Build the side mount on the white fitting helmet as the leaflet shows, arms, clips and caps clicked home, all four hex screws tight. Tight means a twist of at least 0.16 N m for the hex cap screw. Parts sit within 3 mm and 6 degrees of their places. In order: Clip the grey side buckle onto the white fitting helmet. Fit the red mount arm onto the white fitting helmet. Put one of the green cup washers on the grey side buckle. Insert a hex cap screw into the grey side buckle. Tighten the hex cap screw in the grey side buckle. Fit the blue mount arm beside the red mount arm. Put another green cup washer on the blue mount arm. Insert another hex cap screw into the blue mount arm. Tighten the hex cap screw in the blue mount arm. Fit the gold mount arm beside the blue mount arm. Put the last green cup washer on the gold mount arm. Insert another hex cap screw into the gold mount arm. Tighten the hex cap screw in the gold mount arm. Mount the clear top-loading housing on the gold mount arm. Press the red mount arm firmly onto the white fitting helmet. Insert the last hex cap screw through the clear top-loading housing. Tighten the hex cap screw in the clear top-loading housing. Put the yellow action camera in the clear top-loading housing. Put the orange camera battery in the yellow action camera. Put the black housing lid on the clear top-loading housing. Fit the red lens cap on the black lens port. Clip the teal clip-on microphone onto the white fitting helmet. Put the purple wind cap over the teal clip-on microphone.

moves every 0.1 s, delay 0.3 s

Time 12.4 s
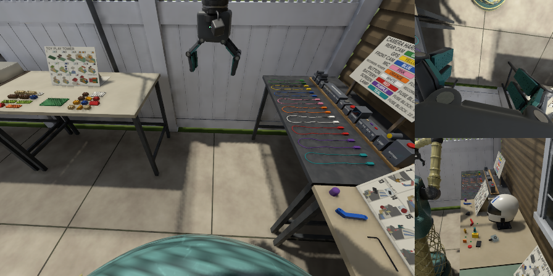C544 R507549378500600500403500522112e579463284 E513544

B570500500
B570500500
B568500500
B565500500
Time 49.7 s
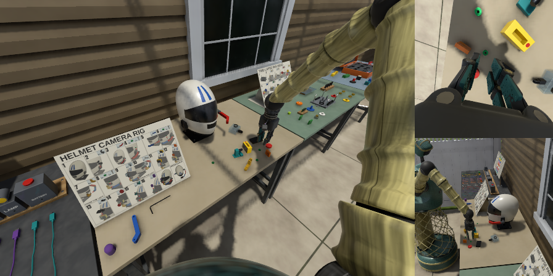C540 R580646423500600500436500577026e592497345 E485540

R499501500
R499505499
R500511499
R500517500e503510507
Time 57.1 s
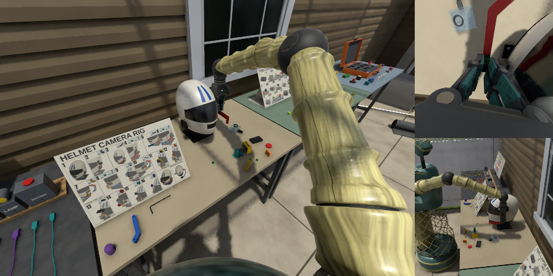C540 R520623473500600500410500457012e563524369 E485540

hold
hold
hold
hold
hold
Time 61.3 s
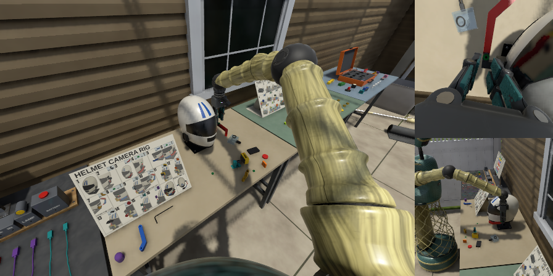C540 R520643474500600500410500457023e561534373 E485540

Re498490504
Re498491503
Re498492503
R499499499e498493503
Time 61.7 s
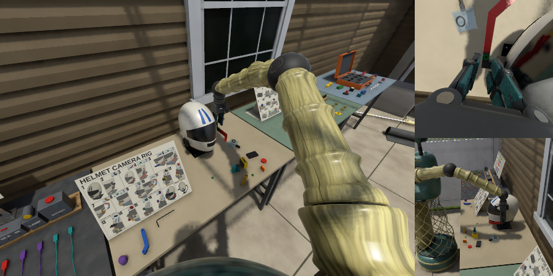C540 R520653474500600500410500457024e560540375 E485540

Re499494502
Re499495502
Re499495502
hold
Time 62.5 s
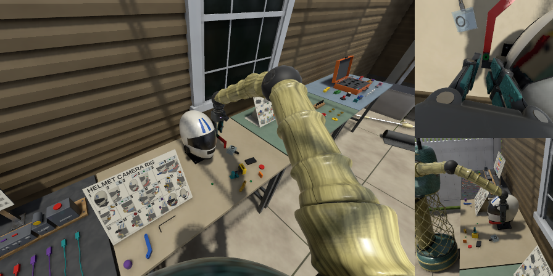C540 R520667473500600500410500457023e559549377 E485540

hold
R499492502500498500500
R497483505499496500500
R495471509498494500500
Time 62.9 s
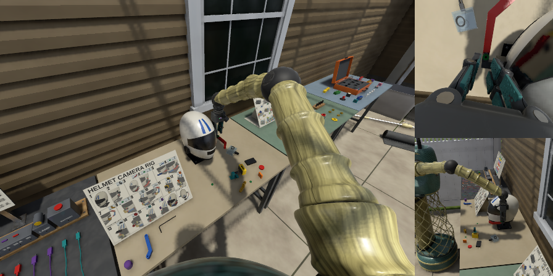C540 R520668473500600500410500457023e559550377 E485540

R493463512498491499500
R489454515498487499500
R483449516497485499500
R477448514497484500500
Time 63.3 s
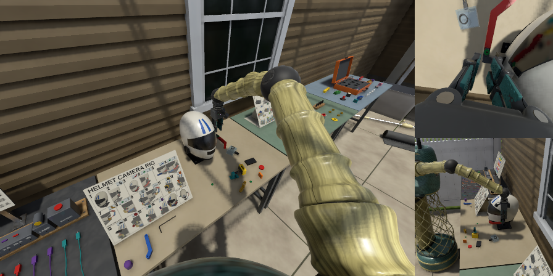C540 R519663475500600499412500453024e558549377 E485540

R471452511497483500497
R464456507497481500500
R457461503497480500500
R450469499497479500500
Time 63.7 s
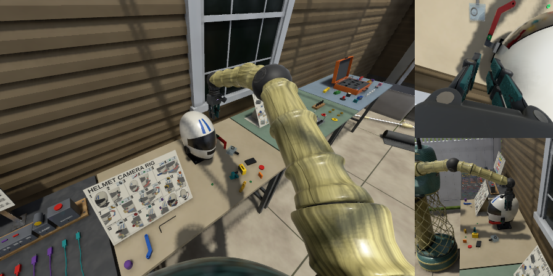C540 R512640483501600495425498434024e550548377 E485540

R446477494498479500500
R444487488498479501500
R444495483499479502500
R445505479499478502500
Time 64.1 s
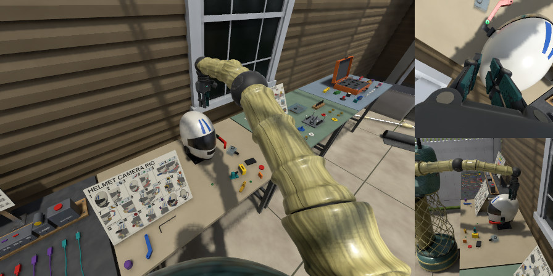C540 R495622485503600491448494415021e531554376 E485540

R449511476500479502500
R452520473500480502500e496484496
R457525470500481502500
R462532469500482502500
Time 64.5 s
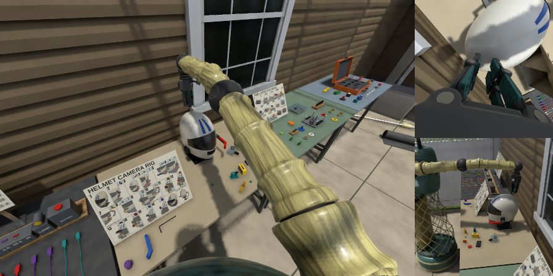C540 R471619478503599490478491403021e515558373 E485540

R467535468501483503500
R471539466501483503500
R477541466501484502500
R482545466501485502500e507499501
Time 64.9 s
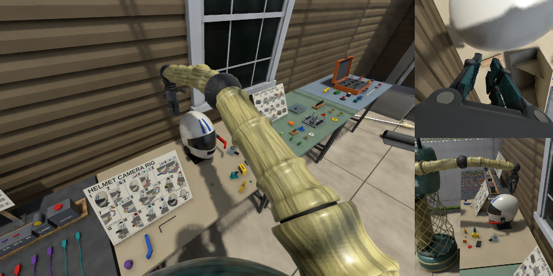C540 R453629468504600491504491400021e513552371 E485540

R486546467502486502500e508502503
R490547467502487502500
R494548466501487502500
R497549466501487502500
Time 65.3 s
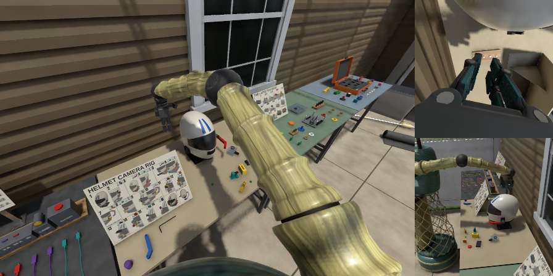C540 R441647453503600494529493405021e514549371 E485540

R500549468502488501500
R502544472502490501500
R502536476501491501500e502511503
R501525482501494501500
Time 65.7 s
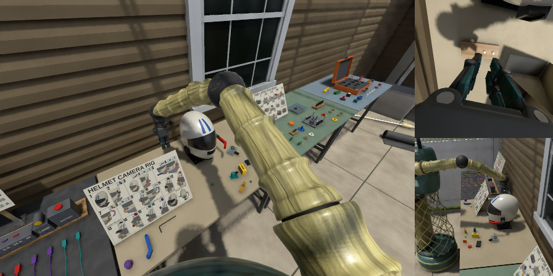C540 R437668438501600496548496413021e516552372 E485540

R500517489501496501500
R500507495
hold
hold
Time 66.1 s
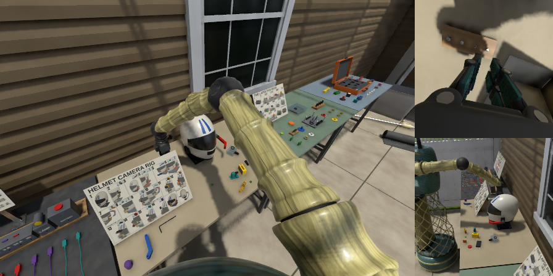C540 R438687426500600499562499421021e516556373 E485540

hold
R501503501
R502507502
R502512502
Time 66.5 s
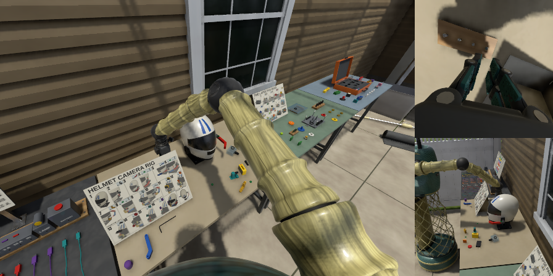C540 R438689425500600500563500422021e516556373 E485540

R502516503500501499500
R502519502
R501519501
R500517500
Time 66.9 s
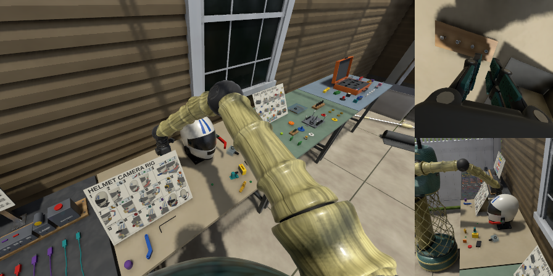C540 R439693425500600500563500422021e516559373 E485540

R500514500
R500509500
R500506500
hold
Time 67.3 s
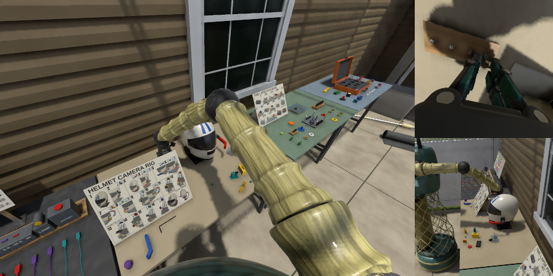C540 R439701426501600499562499422021e514565373 E485540

hold
R500499500500500500479
hold
hold
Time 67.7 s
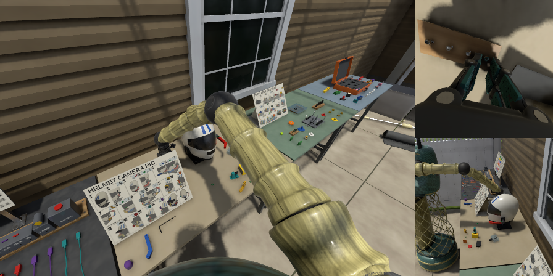C540 R439704426501600500562499422021e513568373 E485540

hold
hold
hold
R500497499
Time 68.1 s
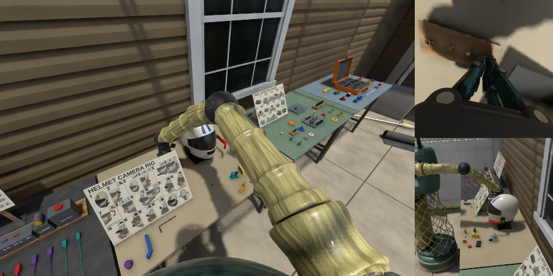C540 R439703426501600500562499422006e513568373 E485540

R500494499
R500489500
R500484500500501501500e507488501
R498476500500503503500e513483502
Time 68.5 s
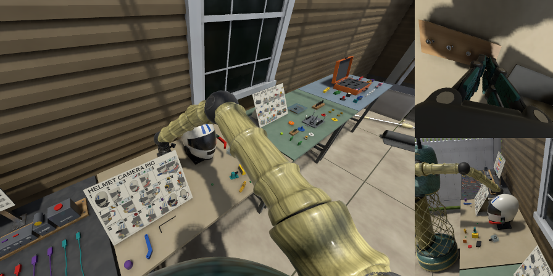C540 R439703426501600500562499422006e513567373 E485540

R496468501499507507500
R493461502498514512500
R491455504498520518500
R490449506498525522500
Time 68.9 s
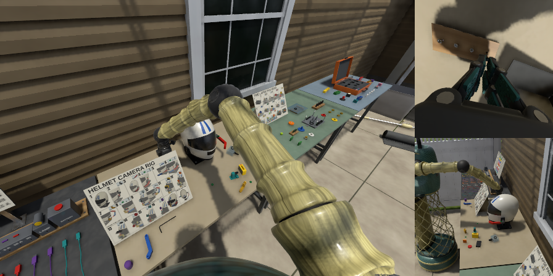C540 R439696426498600500561501420006e516562374 E485540

R490445509497530525500
R492443513496532525500
R495444516495532525500
R498444520494533525500
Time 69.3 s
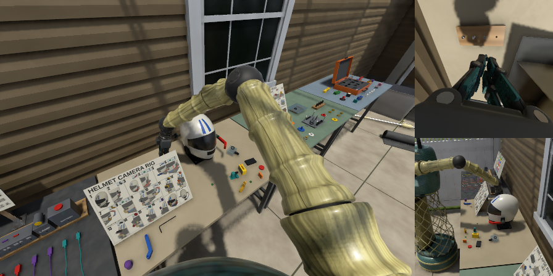C540 R434674428470595504528512405006e529548375 E485540

R502447523494533525500
R507449526493532524500
R512451529492533524500
R516455532492533523500
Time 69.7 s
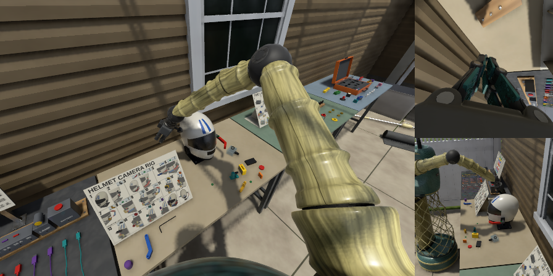C540 R433649436443580520475506403006e545534373 E485540

R521459534492532523500
R526463534492532523500
R531467536491533523500
R536471537491533523500
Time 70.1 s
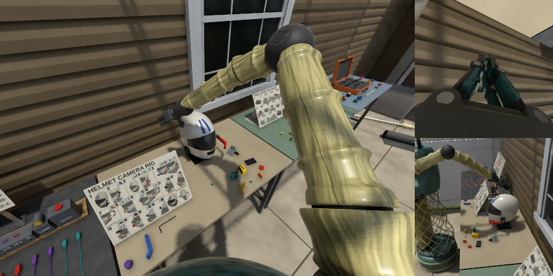C540 R438629449433561543434478428006e553522369 E485540

R540477537491533523500
R545483536491533522500
R549489535490533522500
R552496533490532521500
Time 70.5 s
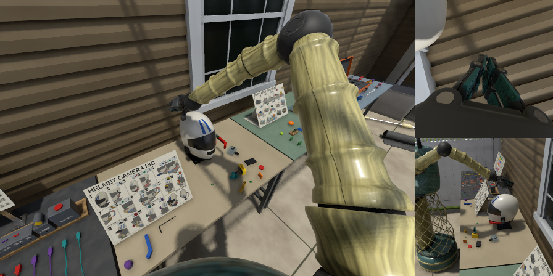C540 R453615465442546567422445471006e559516365 E485540

R555502531490533520500
R556509527490533519500
R557515522489533518500
R556520517489532517500
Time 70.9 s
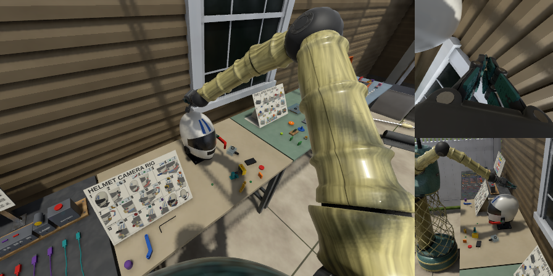C540 R475611480465542583442420516006e563515364 E485540

R556526512488532516500
R554531506487532514500
R551536500486531513500
R546539493484530513500
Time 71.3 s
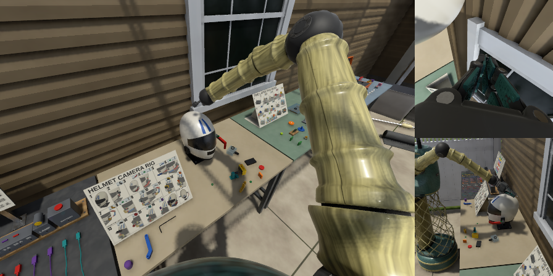C540 R501618489494551586482415549006e564516365 E485540

R542543487482530514500
R535546481480529514500
R527548474477528515500
R515546469475526517500
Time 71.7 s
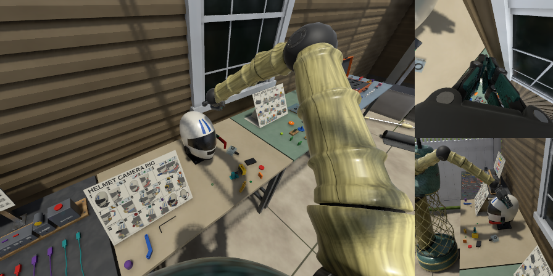C540 R521632489517567572522426564006e566522368 E485540

R505543465474525519500
R496535467476520518500
R490527472480515517500
R488518480486511513500
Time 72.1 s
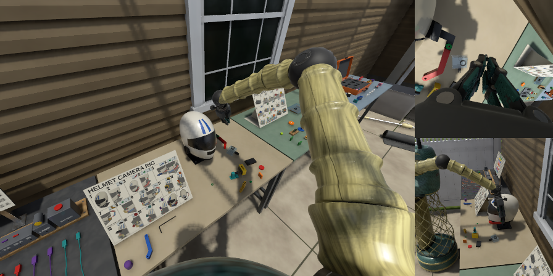C540 R533654476521593531568464563006e575536372 E485540

R490510487491507509500
R494504494495503505500
hold
hold
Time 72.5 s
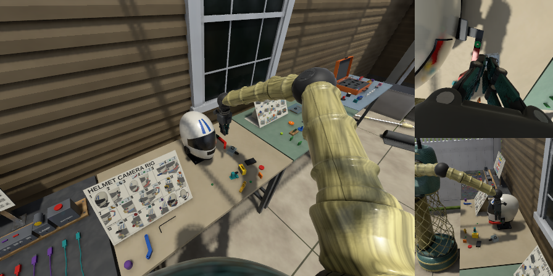C540 R529664465503600503585495552006e582549374 E485540

hold
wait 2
R498500499
hold
hold
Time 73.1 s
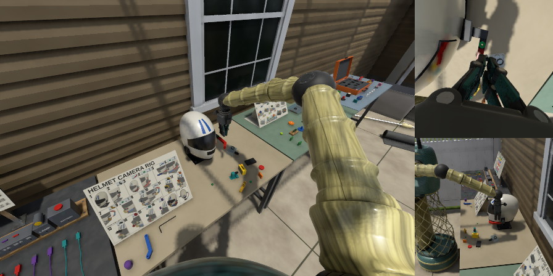C540 R529665465500600500586500550006e584552374 E485540

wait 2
R498500500
R496501501
R495501501
R495501501
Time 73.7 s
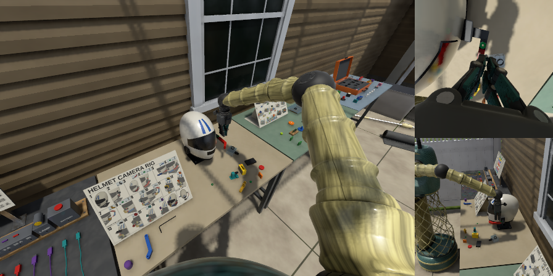C540 R528665464500600500586500551006e583552374 E485540

R495501501
R495501501
R495501501
R495502501
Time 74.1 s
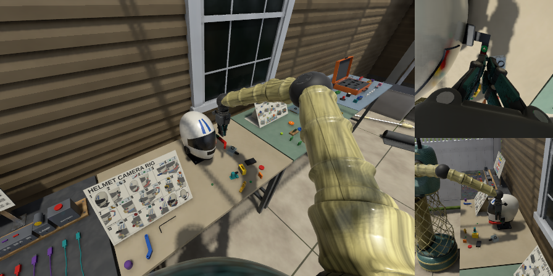C540 R526666465501600500586500551006e582552375 E485540

R495502501
R496502501
R497503500
R499504500
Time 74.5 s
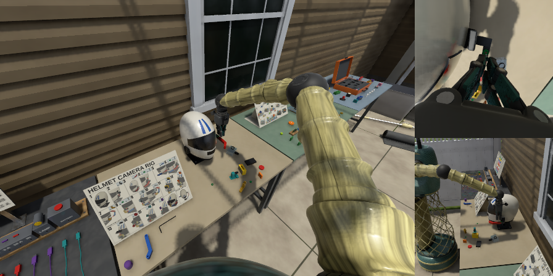C540 R525667466501600500586500550006e580554375 E485540

R500505500
R499499500
R499499500
hold
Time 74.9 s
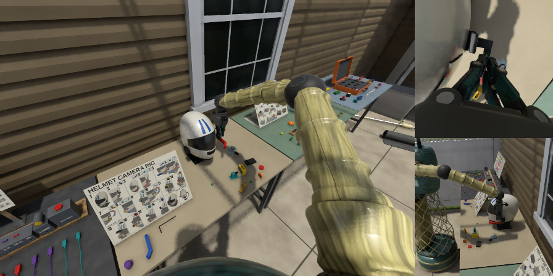C540 R524668466500600500586500551006e579555376 E485540

hold
hold
hold
hold
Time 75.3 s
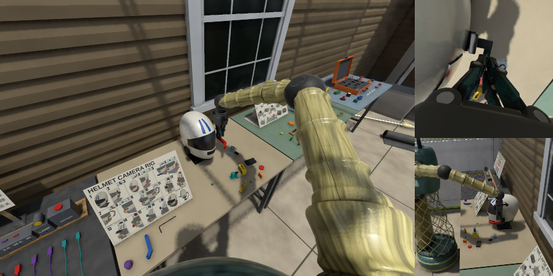C540 R524668466501600500586500551006e579555375 E485540

hold
R500499500
hold
R500500500
hold
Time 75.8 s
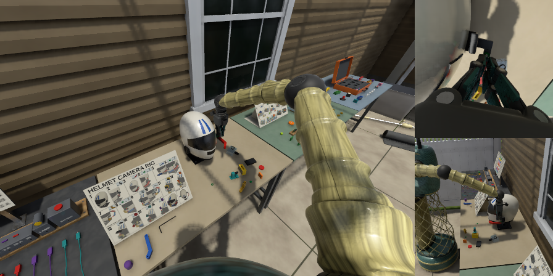C540 R524668466501600500586500551006e579555376 E485540

R500500499
hold
hold
R498500499
hold
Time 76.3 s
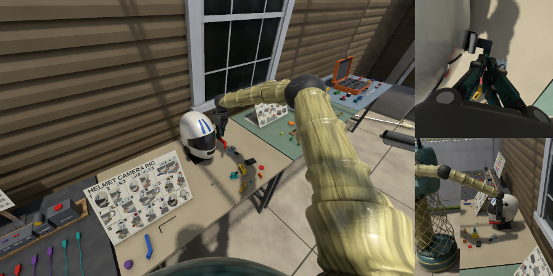C540 R524668466500600500586500551006e579555376 E485540

R499500500
hold
R500500500
R500502500
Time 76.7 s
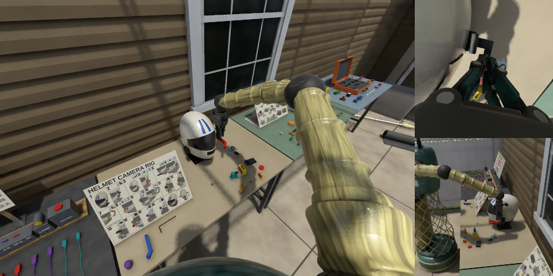C540 R524668466500600500586500551006e579555376 E485540

R500503499
R500504499
R500499500
hold
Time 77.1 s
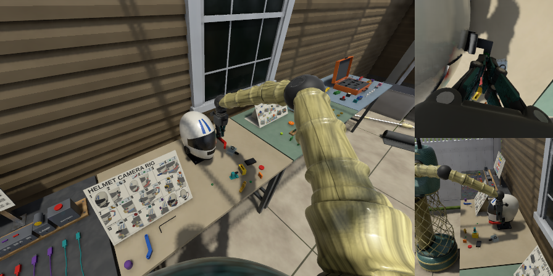C540 R524669466501600500586500550006e579555376 E485540

R499500500
hold
hold
hold
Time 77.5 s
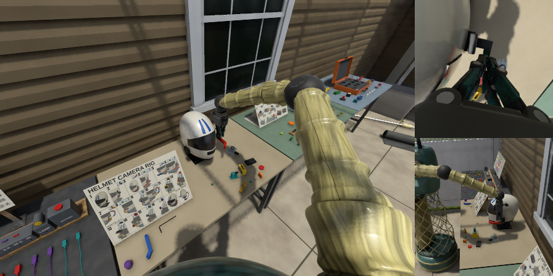C540 R524669466500600500586500551006e579555376 E485540

hold
R500499499
R501499499
R501500500
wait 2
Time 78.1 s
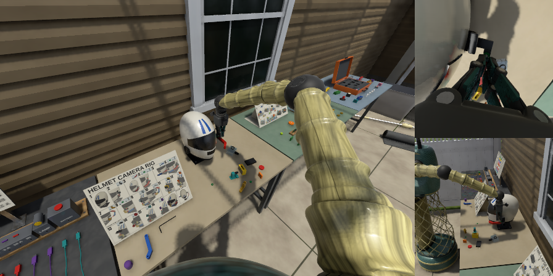C540 R524669466501600500586500551006e579555376 E485540

hold
R499499498
hold
R499500500
hold
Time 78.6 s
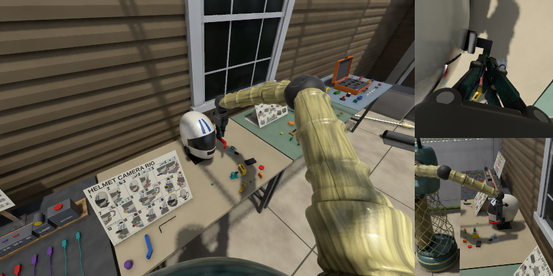C540 R524669466501600500586500551006e579555376 E485540

hold
R500500500
R500500500
R500501500
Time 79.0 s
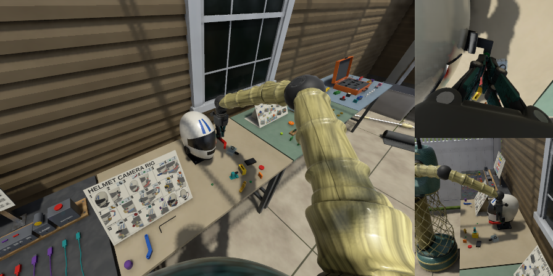C540 R524669466500600500586500551006e579555376 E485540

R499503499
R499505499
R500505499
R500505500
R500505500
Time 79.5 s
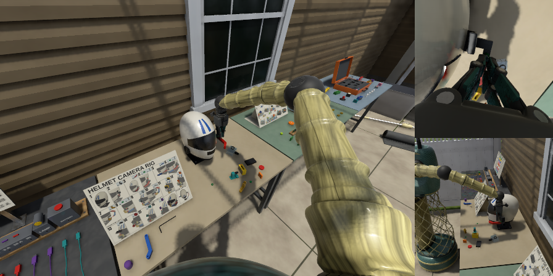C540 R524670466500600500586500551006e579556376 E485540

R499505499
R499504500
R499499500
hold
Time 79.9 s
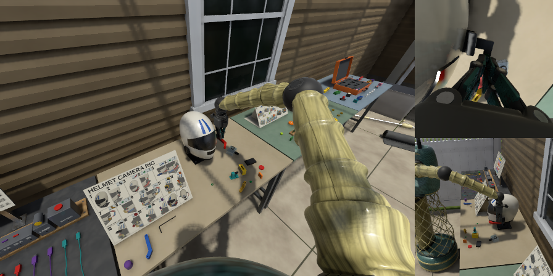C540 R524672466501600500586500551006e578557376 E485540

R500500500
hold
hold
hold
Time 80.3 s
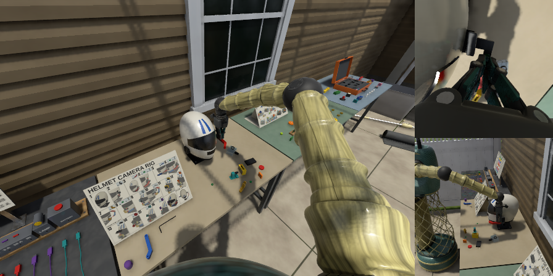C540 R524672466501600500586499551006e578557376 E485540

R499500500500500500510
hold
hold
hold
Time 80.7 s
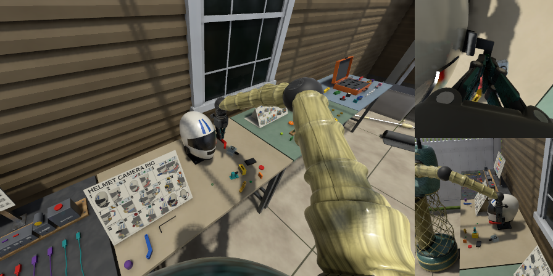C540 R524673466501600500586499551006e579557376 E485540

R498499502
R495499506500499501500
R493500510500498501500
R491501513500497500500
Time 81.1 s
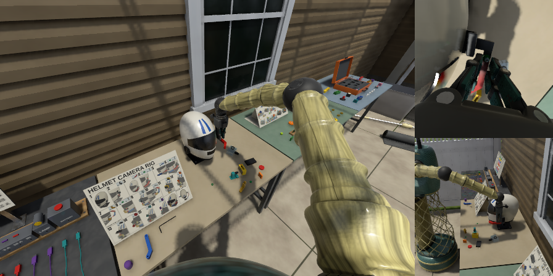C540 R524673466501600500586499551016e578558376 E485540

R490501515500498500500
R492503510500498500500
R495500505501498500484
R497499501
